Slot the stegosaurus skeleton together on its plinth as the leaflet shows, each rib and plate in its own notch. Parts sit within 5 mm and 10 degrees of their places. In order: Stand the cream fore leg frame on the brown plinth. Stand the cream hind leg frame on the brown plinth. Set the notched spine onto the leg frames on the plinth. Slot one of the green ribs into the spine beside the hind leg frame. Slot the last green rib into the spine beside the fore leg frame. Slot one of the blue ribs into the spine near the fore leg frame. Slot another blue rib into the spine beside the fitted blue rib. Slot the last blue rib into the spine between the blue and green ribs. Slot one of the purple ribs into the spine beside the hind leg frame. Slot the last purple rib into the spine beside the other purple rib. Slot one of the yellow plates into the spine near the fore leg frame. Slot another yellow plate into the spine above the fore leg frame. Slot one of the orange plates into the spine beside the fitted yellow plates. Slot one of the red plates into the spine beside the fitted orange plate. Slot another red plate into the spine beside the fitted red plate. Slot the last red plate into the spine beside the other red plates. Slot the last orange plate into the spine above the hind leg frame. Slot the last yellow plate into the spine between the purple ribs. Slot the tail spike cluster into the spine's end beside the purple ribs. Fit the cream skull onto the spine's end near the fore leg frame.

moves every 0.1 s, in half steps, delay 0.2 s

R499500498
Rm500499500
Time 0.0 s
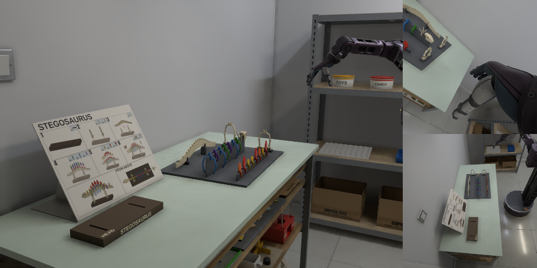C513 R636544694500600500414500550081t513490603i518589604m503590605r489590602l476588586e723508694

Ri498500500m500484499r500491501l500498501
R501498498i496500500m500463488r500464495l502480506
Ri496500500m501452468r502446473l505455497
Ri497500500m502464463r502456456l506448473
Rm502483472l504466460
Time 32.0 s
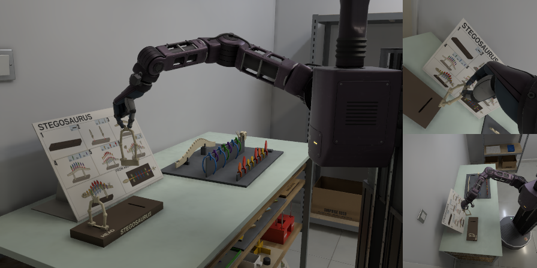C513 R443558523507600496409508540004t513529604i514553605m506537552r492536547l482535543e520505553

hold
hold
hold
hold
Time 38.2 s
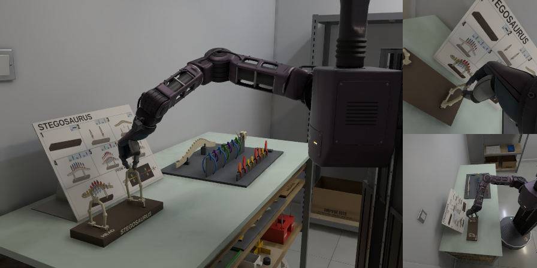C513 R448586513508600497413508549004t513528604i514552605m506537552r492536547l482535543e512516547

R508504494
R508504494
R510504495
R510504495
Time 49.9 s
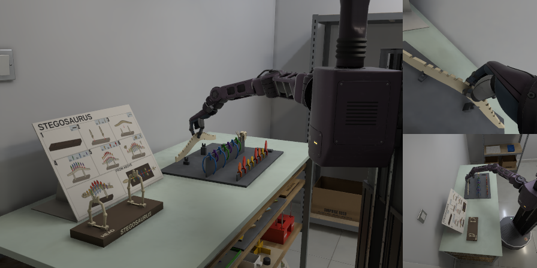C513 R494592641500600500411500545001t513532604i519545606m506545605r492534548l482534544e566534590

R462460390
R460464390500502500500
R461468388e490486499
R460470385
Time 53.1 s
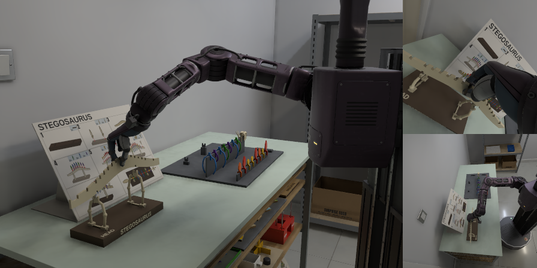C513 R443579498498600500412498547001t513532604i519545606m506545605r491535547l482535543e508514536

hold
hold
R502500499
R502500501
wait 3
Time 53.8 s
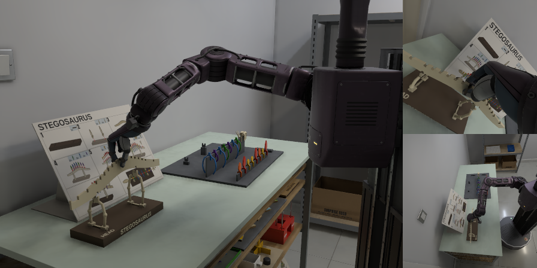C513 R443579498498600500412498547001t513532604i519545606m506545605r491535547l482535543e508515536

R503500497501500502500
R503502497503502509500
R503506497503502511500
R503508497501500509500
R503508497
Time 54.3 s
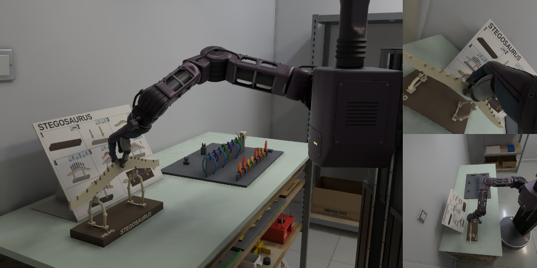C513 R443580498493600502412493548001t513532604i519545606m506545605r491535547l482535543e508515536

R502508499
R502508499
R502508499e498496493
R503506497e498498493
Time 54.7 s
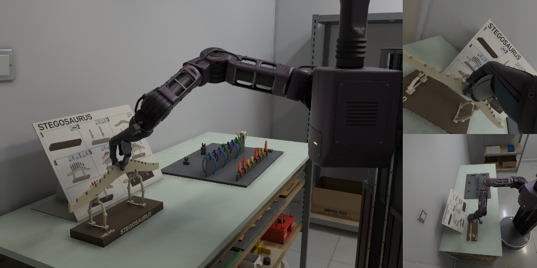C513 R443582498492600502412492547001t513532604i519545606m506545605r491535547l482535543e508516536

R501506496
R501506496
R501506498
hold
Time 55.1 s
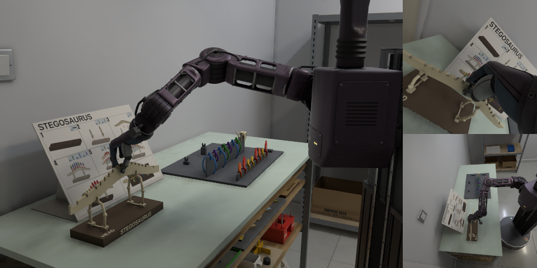C513 R443583498492600502412492547001t513532604i519545606m506545605r491535547l482535543e508516535

hold
R502500499t501516494i499491497m499491496r500501500
hold
hold
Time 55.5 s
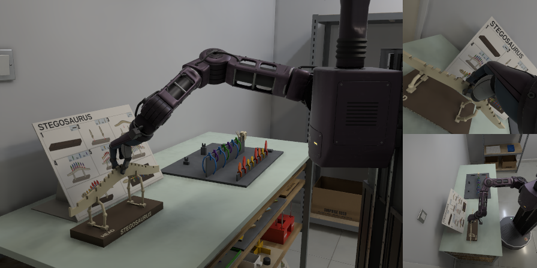C513 R443584498492600502412492547001t513532604i520545606m506545605r491535547l482535543e508516535

Rt500509497i498496498m499496498
Rt500501500i499500500m500501500r500499500
Rt500498500i499503500m500503500
Rt500496500i499504500m500504500
Rt500491500i501512500m500510500r500500501l500500501
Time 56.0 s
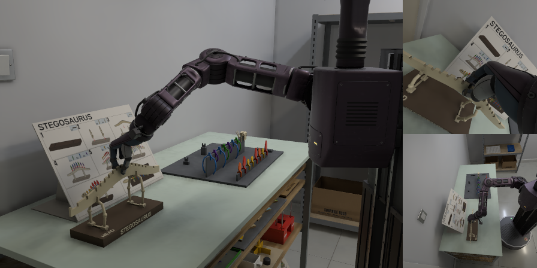C513 R443584498492600502412492547003t513530604i520546606m506546606r492535547l482535543e508516535

Rt500491500i500510499m500509500r500499505l501498503
Rt500496500i500506499m500506500r500499504l500499503
Rl501498503
Rr500500502l500499504
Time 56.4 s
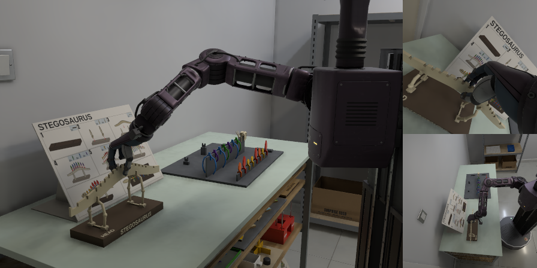C513 R443584498492600502412492547022t513522604i520556605m506556605r492534551l482534545e508516535

hold
R502496499r500500502l500500503
R502492499r500500502
R503478497
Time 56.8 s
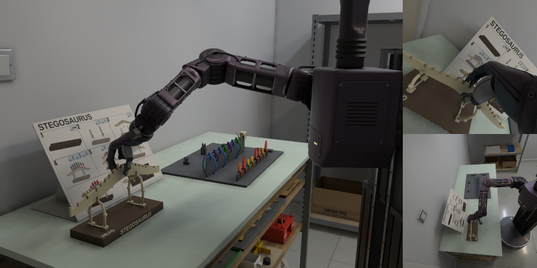C513 R443584498492600502412492547021t513523604i520556605m506556605r492534552l482533549e508516535

R501456496r500500502
R501438498
R502432499
R502440499
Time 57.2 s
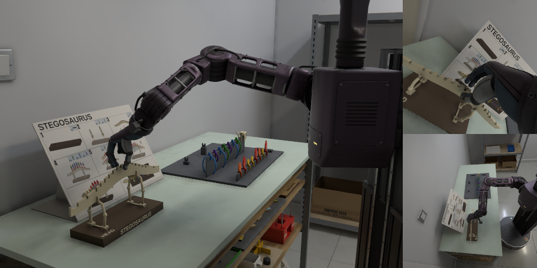C513 R443577498492600502412492547021t513523604i520556605m506556605r492534555l482533550e509513536

R502462499
hold
R501494496
R501498496e500492494
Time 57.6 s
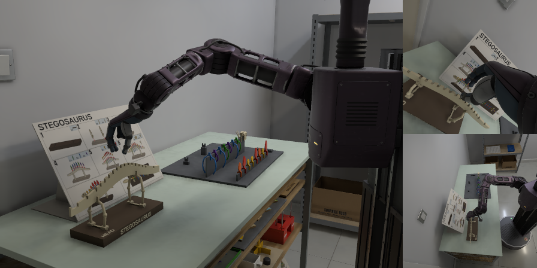C513 R443569498492600502412492547021t513523604i520556605m506556605r492534555l482533550e510509537

hold
hold
hold
Rt500497501i500505502m499497498
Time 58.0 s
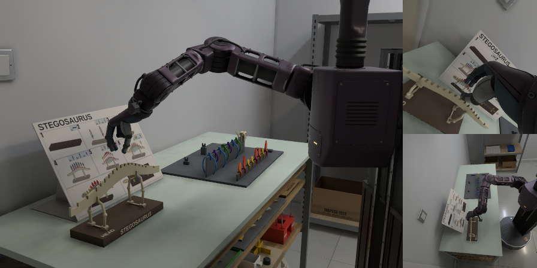C513 R443569498492600502412492547021t513523604i520556605m506556605r492534555l482533550e511508536

Rt500487502i498516503m498487488
Rt500475501i496526501m499480472
Rt500471498i496526497m500486467
Rt500478497i495518496m501494471
Ri496509497
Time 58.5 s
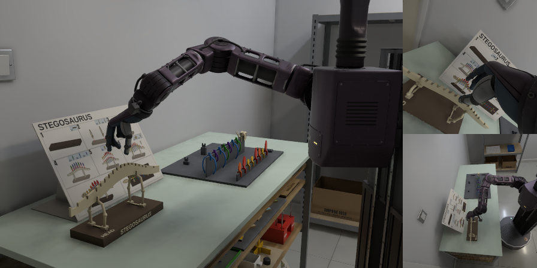C513 R443569498492600502412492547039t512506607i517577608m504539586r492534555l482533550e511508536

Rm500500493
Rm500500497
R502498499t500509501i500495501
R506498502t500516501i500488501
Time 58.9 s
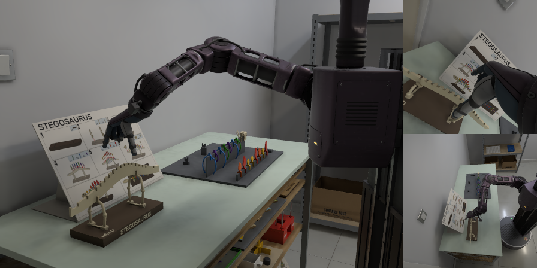C513 R443569498492600502412492547061t513490603i513589604m505537564r492534555l482533550e511508536

R508498507t500515501i500488501
R520500525t500512500i500487500
R533502543501500498500t500513500i500487500
R548506569t500514500i500487500
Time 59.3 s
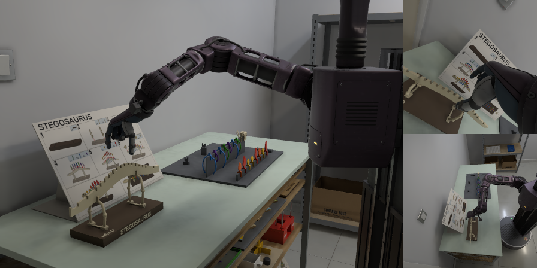C513 R445569500492600502412492547038t513506605i513575605m505537563r492534555l482533550e512508539

R558506585t500512500i500488500
R563506595501500498500t500508500i500488500e557496593
R565508595t500502500i500495500e564498591
R566508593499500496500t500504499i500494499m500500499e571504589
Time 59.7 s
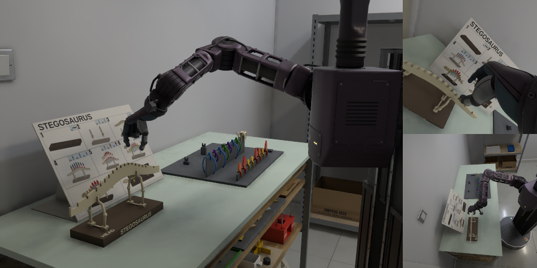C513 R455570516492600502412492547016t513520605i513560605m505537562r492534555l482533550e520507555

R566508593t500503500i500497500m501500500e578512587
R567508596t500504499i500495499m500500499e586520583
R565508595501498498500t501510498i501490498m500500498r500500498l500500498e590526575
R565510595t500502500i500498500m499500500r500499500l501500500e601534575
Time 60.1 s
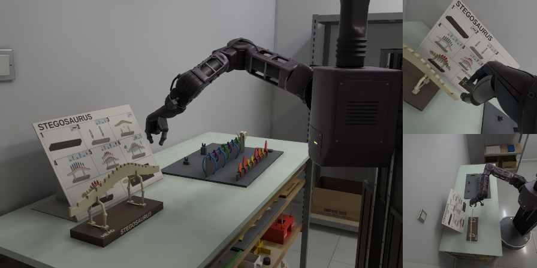C513 R466572533494600501412494547010t513523604i513555605m505537562r492534555l482533550e531508568

R565510595t501507498i501494498m500500499r500500499l500500499e603550567
R565510595499500496500t500499501i500501501m500500501r500500501l500500501e609564560
R563510595t499497501i499504501m500500501l500500501e614574551
R565510595r500500501e614574537
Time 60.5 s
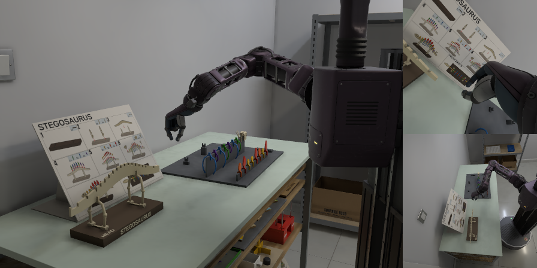C513 R479574552495600501411495546001t513529603i514549604m505537561r492534554l482533549e550515583

R565512595501500498500m500500501e612572524
R565512595t500498500e607568514
R563512595501500498500e599560503
R563512595501500496500
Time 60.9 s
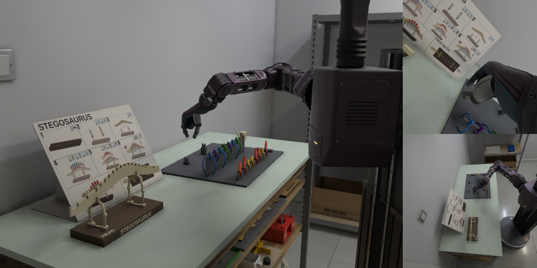C513 R491576571496600500411497546007t512525604i513553605m505537562r492534555l482533550e572529591

R563514595
R563514595501498498500
R563516596501498498500
R561518594e553530483
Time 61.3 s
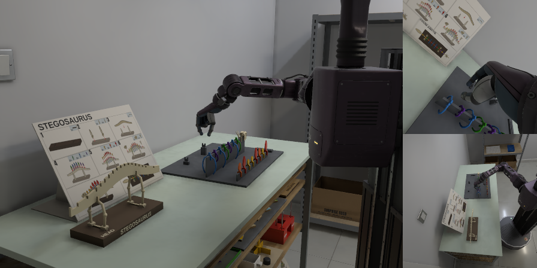C513 R506579593498600500411498545008t513524604i513553605m505537562r492534555l482533550e595542589

R560522591501500498500e545530482
R553524579501500498500e531522487
R543524565e522514490
R528528544
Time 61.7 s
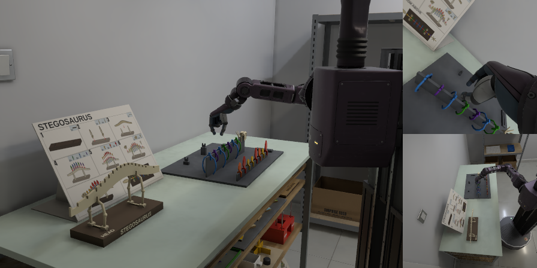C513 R517583611499600499411499545008t513524604i513553605m505537562r492534555l482533550e604547586

R517530526
R507526511501500498500
R501518502
R499510498
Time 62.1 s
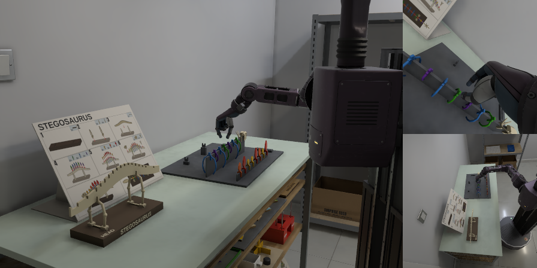C513 R522589618499600500411500545008t513524604i513553605m505537562r492534555l482533550e606548585

R499506498
hold
hold
hold
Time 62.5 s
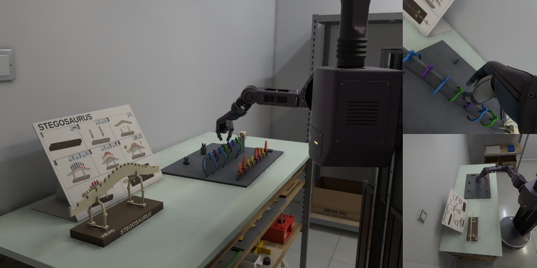C513 R522591618500600500411500545008t513524604i513553605m505537562r492534555l482533550e606548585

hold
hold
R497500497
hold
R497498497
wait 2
R499500498
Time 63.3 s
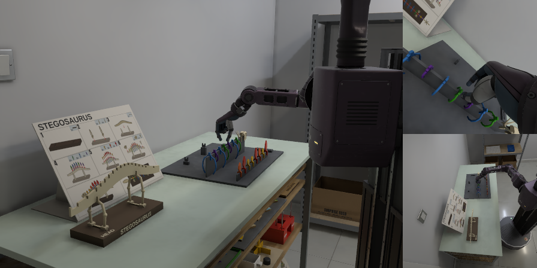C513 R522591618500600500411500545008t513524604i513553605m505537562r492534555l482533550e606548585

R499504498
R499510498
R499518498
R499526498
R499526498
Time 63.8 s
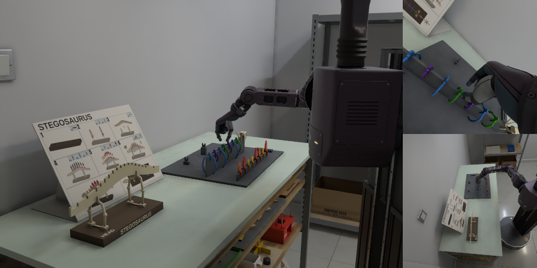C513 R521592617500600500411500545008t513524604i513553605m505537562r492534555l482533550e606548585

R499516498
R501506498
hold
R501500498
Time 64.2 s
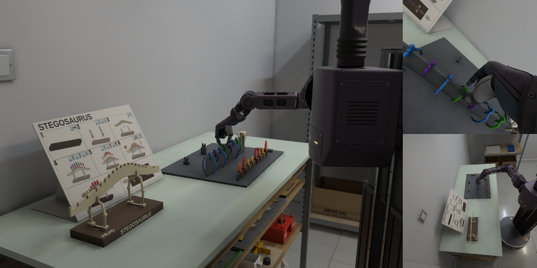C513 R521596617500600500411500545008t513524604i513553605m505537562r492534555l482533550e605548585

hold
Rt500505500i500496500
hold
Ri500496500
Rt500504500i501496500
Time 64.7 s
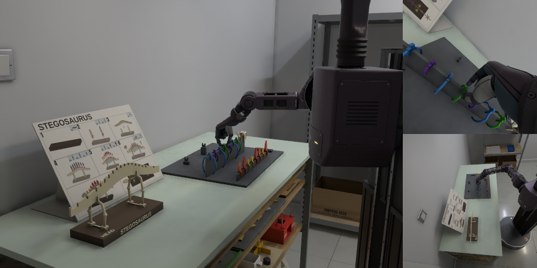C513 R521596618500600500411500545007t513525604i513553605m505537562r492534555l482533550e606548585

Rt500504500i501496500
Rt500504500i501495500
Rt500502499i500498499
Rt501506497i501493497m500500498r500500498l500500498
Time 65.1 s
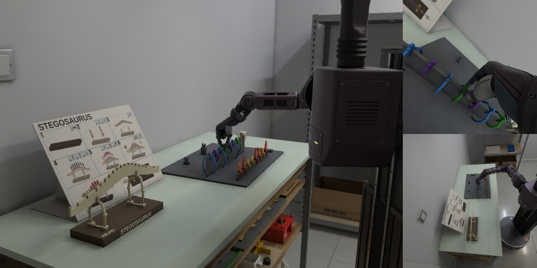C513 R521596618500600500411500545000t513530605i514548606m505537562r492534555l482533550e606548585

Rt501507497m500500497
Rt501508498i501493498r500500497l501500498
Rm500500497l501501498
Rm500500497r500500498
